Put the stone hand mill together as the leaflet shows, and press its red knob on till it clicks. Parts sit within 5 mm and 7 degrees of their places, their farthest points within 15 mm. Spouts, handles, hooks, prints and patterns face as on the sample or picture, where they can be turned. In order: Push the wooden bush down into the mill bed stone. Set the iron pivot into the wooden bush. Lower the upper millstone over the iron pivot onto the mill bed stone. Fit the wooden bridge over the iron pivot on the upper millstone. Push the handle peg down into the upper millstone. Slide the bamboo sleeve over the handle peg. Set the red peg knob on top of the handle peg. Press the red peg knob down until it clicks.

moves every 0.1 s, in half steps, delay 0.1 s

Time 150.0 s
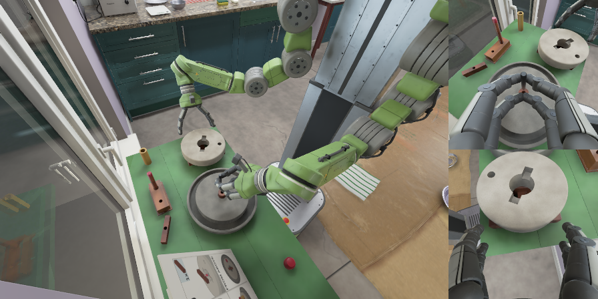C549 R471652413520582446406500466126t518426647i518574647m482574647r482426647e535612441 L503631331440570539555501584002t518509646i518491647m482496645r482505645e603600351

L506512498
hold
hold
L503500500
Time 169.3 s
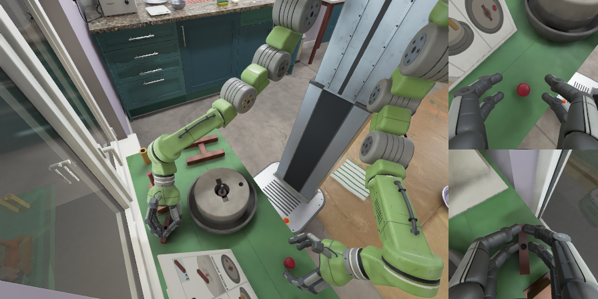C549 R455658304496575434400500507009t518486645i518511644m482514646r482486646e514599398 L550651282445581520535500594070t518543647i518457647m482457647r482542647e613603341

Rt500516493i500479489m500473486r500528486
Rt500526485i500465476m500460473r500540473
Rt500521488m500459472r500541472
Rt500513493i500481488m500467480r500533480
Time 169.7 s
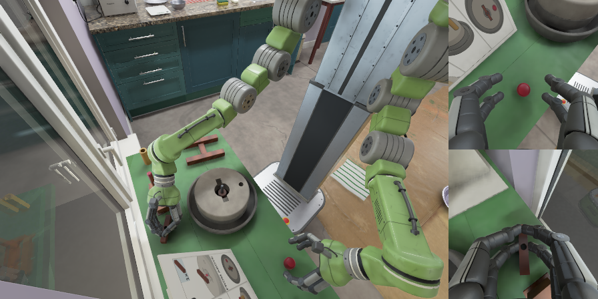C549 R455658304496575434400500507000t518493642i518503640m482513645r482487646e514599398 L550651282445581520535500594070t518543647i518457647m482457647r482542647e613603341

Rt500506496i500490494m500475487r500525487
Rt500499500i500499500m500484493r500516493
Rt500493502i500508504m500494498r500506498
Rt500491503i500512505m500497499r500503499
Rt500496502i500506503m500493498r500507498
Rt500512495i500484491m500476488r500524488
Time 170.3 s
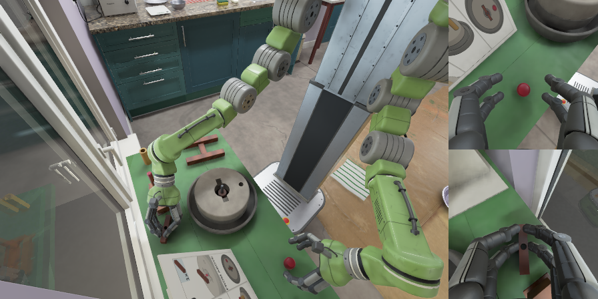C549 R455658304496575434400500507007t518486644i518509644m482514646r482486646e514599398 L550651282445581520535500594070t518543647i518457647m482457647r482542647e613603341

Rt500525487i500467478m500462476r500538476
Rt500524486i500468477m500459472r500541472
Rt500515491i500480487m500465478r500536478
Rt500508495i500488493m500473485r500528485
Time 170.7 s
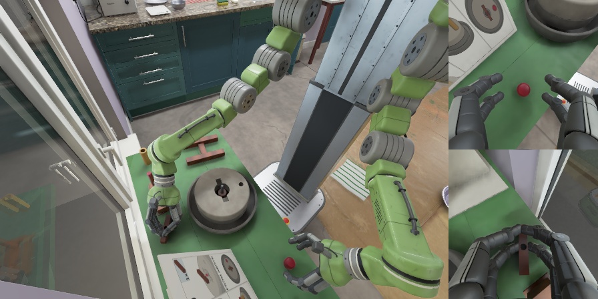C549 R455658304496575434400500507000t518492642i518502640m482513645r482487646e514599398 L550651282445581520535500594070t518543647i518457647m482457647r482542647e613603341

Rt500502499i500497499m500481492r500519492
R501494502t500495502i500507504m500491497r500509497
R501484502t500491503i500512505m500497499r500503499
R505470504
R518450514500498500500t500508496i500489494m500479490r500521490
R531432524500494500500t500523488i500470481m500464478r500536478
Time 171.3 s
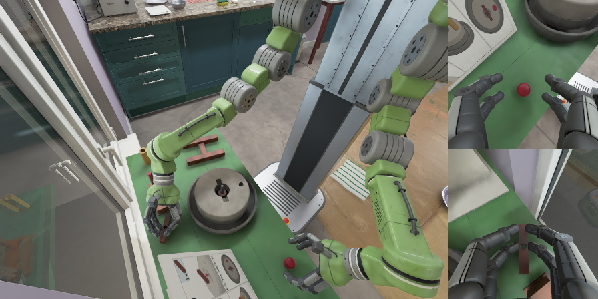C549 R455655304496575434400500507012t518484644i518512644m482514646r482486646e514599398 L550651282445581520535500594070t518543647i518457647m482457647r482542647e613603341

R543418533500492500500t500526486i500466477m500459472r500541472e529514528 Le499498498
R552412538500492500500t500516491i500478486m500463476r500537476
R559416541499490498500t500509495i500487493m500471484r500530484
R564424544500488497500t500502498i500496498m500480490r500521490
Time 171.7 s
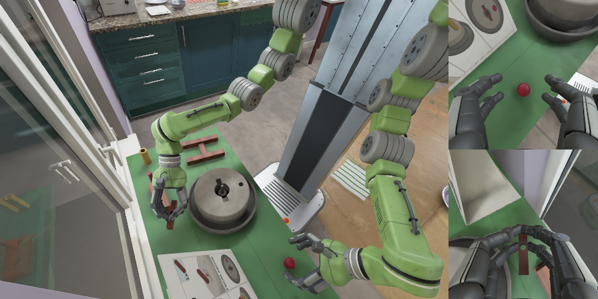C549 R465636311498575434400499502000t518493641i518503640m482512645r482487646e523602406 L550651282445581520535500594070t518543647i518457647m482457647r482542647e613603341

R573440550502486499500t500496502i500505503m500489496r500512496
R583460552502484499500t500490503i500513505m500498499r500503499
R593480552500480497500t500492503m500497499
R595494548500474497500t500507497i500490495m500479490r500521490
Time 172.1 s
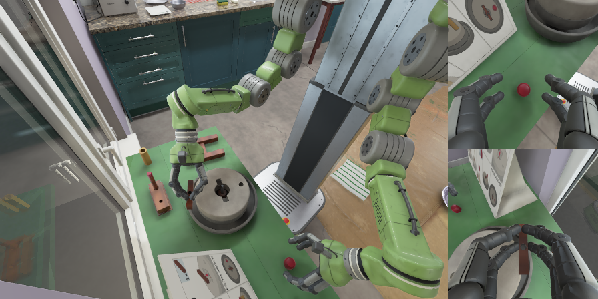C549 R481625321505575434400499492009t518485644i518510644m482514646r482486646e533604415 L550651282445581520535500594070t518543647i518457647m482457647r482542647e613603341

R590502542500472497500t500523489i500470482m500464479r500536478
R578506533500474500500t500526485i500465476m500459472r500541472
R551512521500482500500t500516491i500479486m500463476r500537476
R525516509t500509495i500487493m500471484r500530484
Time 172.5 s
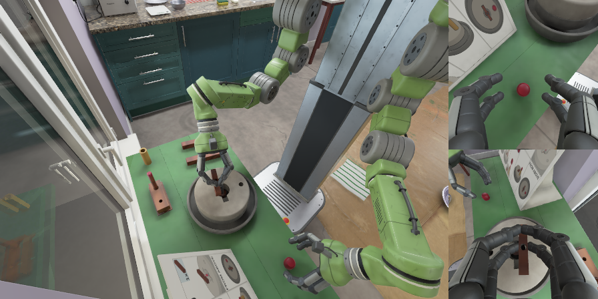C549 R499626329516575436403499475000t518493641i518502639m482512645r482487646e540606421 L550651282445581520535500594070t518543647i518457647m482457647r482542647e613603341

R510512503500496497500t500502498i500496498m500480490r500521490
R504506502t500496502i500505503m500489496r500512496
Rt500490503i500513505m500497499r500503499
Rt500492503i500512505m500497499
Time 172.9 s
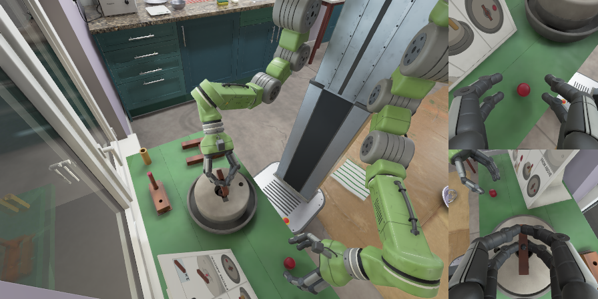C549 R501628330518575436404500473000t518490642i518504640m482513646r482487646e541607421 L550651282445581520535500594070t518543647i518457647m482457647r482542647e613603341

Rt500507497i500491495m500479490r500521490
Rt500523489i500470482m500464479r500536478
Rt500526485i500466476m500459472r500541472
Rt500516491i500479486m500463476r500537476
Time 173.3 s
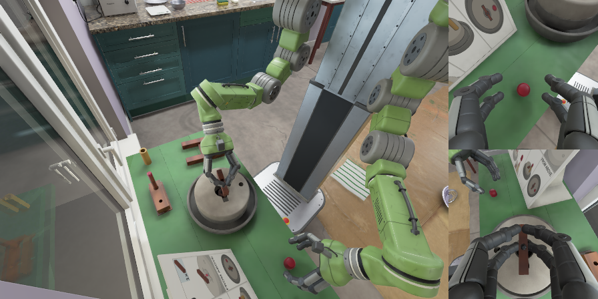C549 R501628330518575436404500473000t518492641i518503640m482512646r482487646e541607422 L550651282445581520535500594070t518543647i518457647m482457647r482542647e613603341

Rt500509495i500488493m500471484r500530484
Rt500502499i500497499m500480491r500521490
Rt500496502i500506504m500489496r500512496
R500498503t500490504i500513506m500498499r500503499
Rm500497499
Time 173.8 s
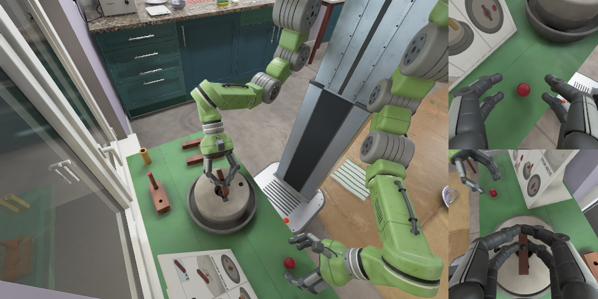C549 R501628330518575436404500473000t518490642i518504641m482513646r482486646e541607422 L550651282445581520535500594070t518543647i518457647m482457647r482542647e613603341

Rt500507496i500490495m500479490r500521490
Rt500523488i500470481m500464478r500536478
Rt500527485i500465476m500459472r500541472
Rt500518490i500476483m500461473r500540473
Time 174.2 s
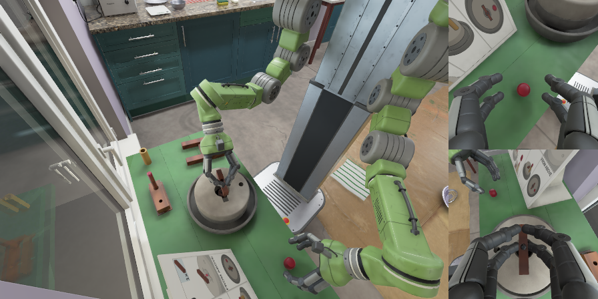C549 R501628330518575436404500473000t518492641i518502640m482512646r482487646e541606421 L550651282445581520535500594070t518543647i518457647m482457647r482542647e613603341

Rt500511494i500484490m500468481r500533481
Rt500504497i500493496m500476488r500524488
Rt500498501i500502501m500485494r500515494
Rt500491503i500511505m500495498r500505498
Rt500490503i500513505m500497499r500503499
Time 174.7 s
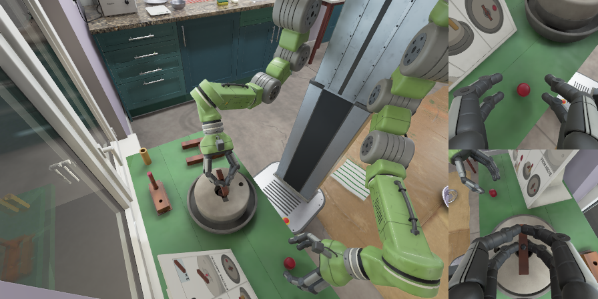C549 R501628330518575436404500473001t518489643i518506642m482513646r482486646e541606421 L550651282445581520535500594070t518543647i518457647m482457647r482542647e613603341

Rt500499500i500501501m500488495r500513495
Rt500516492i500479488m500471484r500529484
Rt500528485i500464475m500459472r500542472
Rt500521488i500472480
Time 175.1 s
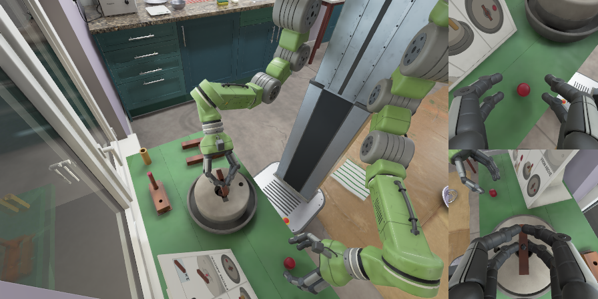C549 R501628330518575436404500473000t518493640i518503639m482512645r482487645e541606421 L550651282445581520535500594070t518543647i518457647m482457647r482542647e613603341

Rt500512494i500483490m500467480r500533480
Rt500505497i500491496m500475487r500525487
Rt500499501i500500501m500484493r500516493
Rt500492503i500509504m500494498r500506498
Rt500491503i500512505m500497499r500503499
Rt500499500i500501500m500488495r500512495
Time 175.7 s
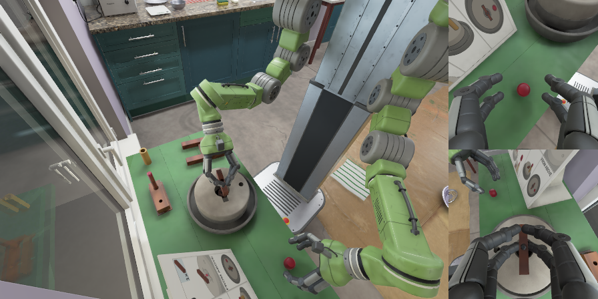C549 R501628330518575436404500473008t518486644i518510643m482514646r482486646e541606421 L550651282445581520535500594070t518543647i518457647m482457647r482542647e613603341

Rt500516493i500480489m500471485r500529485
Rt500527485i500465476m500459472r500541472
Rt500521488i500473481
Rt500512493i500483489m500467480r500533480
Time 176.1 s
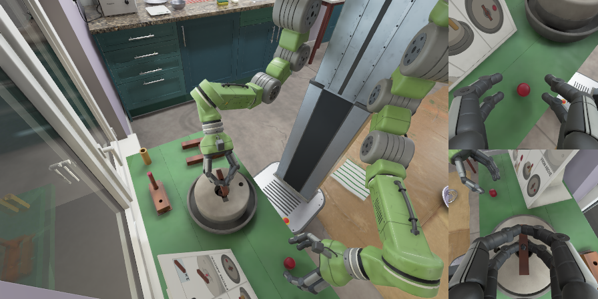C549 R501628330518575436404500473000t518493641i518503639m482513645r482487645e541606421 L550651282445581520535500594070t518543647i518457647m482457647r482542647e613603341

Rt500506497i500491496m500475487r500525487
Rt500499500i500500501m500484493r500516493
Rt500492503i500510505m500494498r500506498
Rt500491503i500512505m500497499r500503499
Rt500500501i500501500m500488495r500512495
Rt500516493i500480488m500471485r500529485
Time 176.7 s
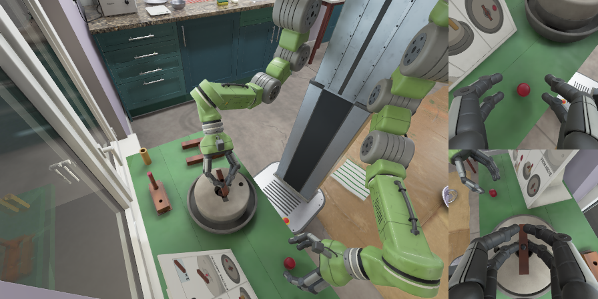C549 R501628330518575436404500473011t518484644i518512644m482514646r482486646e541606421 L550651282445581520535500594070t518543647i518457647m482457647r482542647e613603341

Rt500527485i500465476m500459472r500541472
Ri500473481
Rt500512493i500483490m500467481r500533481
R502502503500498500500t500506496i500492496m500475487r500525487
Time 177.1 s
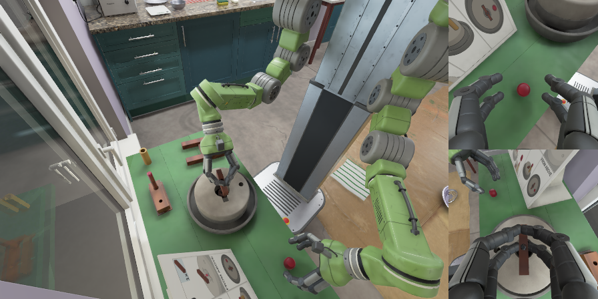C549 R501628330518575436404500473000t518492642i518502639m482513645r482487645e541606421 L550651282445581520535500594070t518543647i518457647m482457647r482542647e613603341

R502504503501494502500t500499500i500501501m500484493r500516493
R502508503501494502500t500493503i500510505m500494498r500506498
R501510502498496501500t500491503i500513505m500497499r500503499
R501514502498496501500t500499500i500501501m500488495r500512495
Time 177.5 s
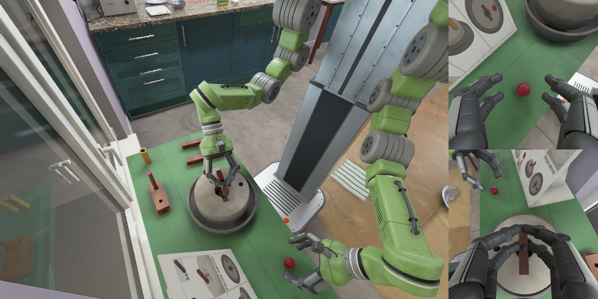C549 R501630330520575437405500469004t518488643i518508642m482514646r482486646e540606421 L550651282445581520535500594070t518543647i518457647m482457647r482542647e613603341

R501518502500498500500t500516493i500480489m500471485r500529485
R500522503t500527485i500465476m500459472r500541472
R500526503t500521488i500472480
R500526503t500512493i500482489m500467480r500533480
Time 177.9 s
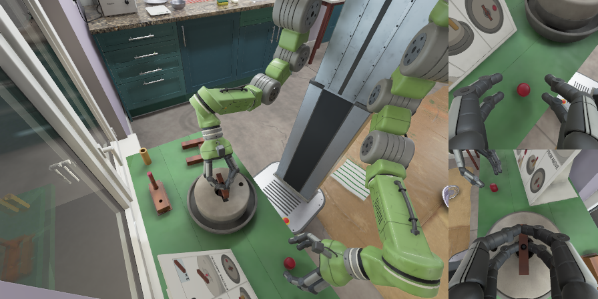C549 R501634330521575437405500468000t518493641i518503639m482512645r482487645e541608422 L550651282445581520535500594070t518543647i518457647m482457647r482542647e613603341

R501520502t500506497i500491496m500475488r500525488
R501516502t500499500i500500501m500484493r500516493
R501512502t500492503i500509504m500494498r500506498
R500510503t500491503i500512505m500497499r500503499
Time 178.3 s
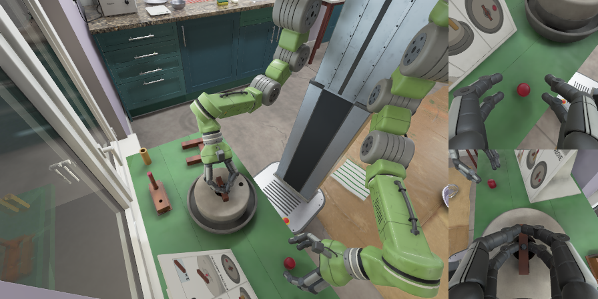C549 R501639330521575437405500468000t518489643i518505642m482513646r482486646e541610422 L550651282445581520535500594070t518543647i518457647m482457647r482542647e613603341

R500508503i500510504
R501506502t500510496i500487494m500479490r500521490
R501502502t500524488i500469480m500464478r500536478
Rt500526485i500465475m500459472r500541472
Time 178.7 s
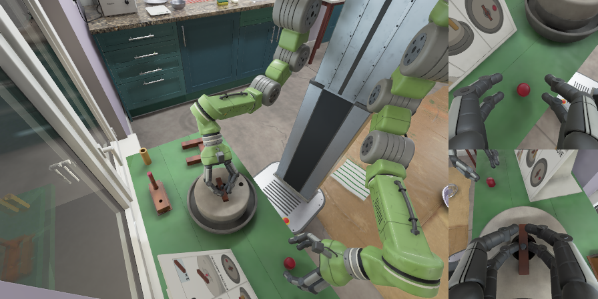C549 R501640330521575437405500468000t518490642i518505642m482513645r482487645e541610422 L550651282445581520535500594070t518543647i518457647m482457647r482542647e613603341

Rt500516491i500478486m500463477r500537477
Rt500509495i500487493m500471484r500529484
Rt500503499i500496499m500480491r500520491
Rt500496502i500505503m500489496r500511496
Rt500490503i500513505m500497499r500503499
Ri500511504m500497499r500503499
Rt500494502i500508503m500498500r500502500
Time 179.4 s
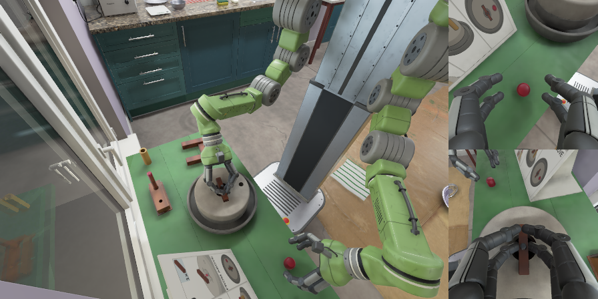C549 R501640330521575437405500468004t518488643i518508643m482514646r482486646e541610422 L550651282445581520535500594070t518543647i518457647m482457647r482542647e613603341

Rt500497502i500506502m500501500r500499500
Rt500497502i500506502m500504501r500496501
Rr500496501
R501498502m500505501r500495501
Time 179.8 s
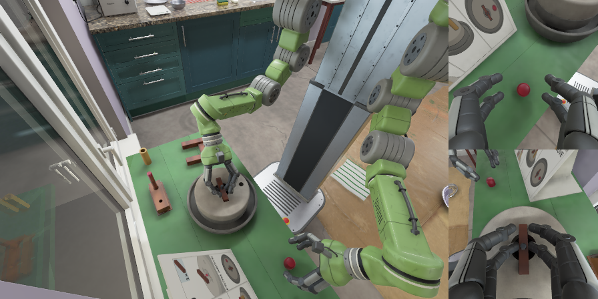C549 R501640330521575437405500468022t518480646i518518647m482515646r482485646e541610422 L550651282445581520535500594070t518543647i518457647m482457647r482542647e613603341

R501494502t500501500m500505501r500495501
R501486502i500499500m500506501r500495501
R500476503i500499500r500496501
R499464506m500501500r500499500
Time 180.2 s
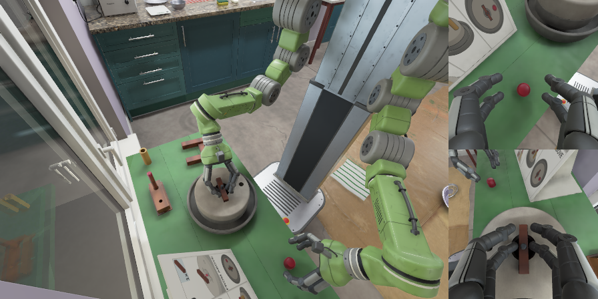C549 R501639330521575438405500468023t518481647i518520647m482519647r482481647e541609422 L550651282445581520535500594070t518543647i518457647m482457647r482542647e613603341

R499458508t500501500m500499500r500501500
R499470506m500498500
hold
R501498502
